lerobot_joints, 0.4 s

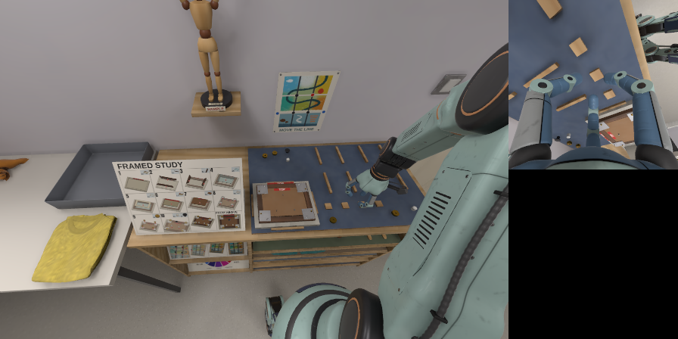R joints 31 30 117 6 29 -154, 372 -222 93, 0 1 -100, -46 89 1, 38, tips 0 -27 147, 23 13 147, -23 14 147. Torso joints 312. Base. Camera 44 204 737, 60 -4 -80, -7 -100 0
{"j1.pos": 30.6, "j2.pos": 30.1, "j3.pos": 116.6, "j4.pos": 6.5, "j5.pos": 29.4, "j6.pos": -153.9, "grip.pos": 27, "thumb_x.pos": 0.0, "thumb_y.pos": -27.1, "thumb_z.pos": 146.5, "index_x.pos": 23.1, "index_y.pos": 13.4, "index_z.pos": 146.5, "middle_x.pos": -23.3, "middle_y.pos": 13.5, "middle_z.pos": 146.8, "t1.pos": 312.1, "forward.pos": 0.0, "left.pos": 0.0, "turn_left.pos": 0.0}

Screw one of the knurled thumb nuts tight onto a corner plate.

{"j1.pos": 44.4, "j2.pos": 35.7, "j3.pos": 106.3, "j4.pos": 6.4, "j5.pos": 34.7, "j6.pos": -146.1, "grip.pos": 27, "thumb_x.pos": 0.0, "thumb_y.pos": -26.7, "thumb_z.pos": 146.9, "index_x.pos": 23.6, "index_y.pos": 13.7, "index_z.pos": 147.3, "middle_x.pos": -23.6, "middle_y.pos": 13.8, "middle_z.pos": 146.9, "t1.pos": 312.1, "forward.pos": 0.0, "left.pos": -0.2, "turn_left.pos": 0.0}
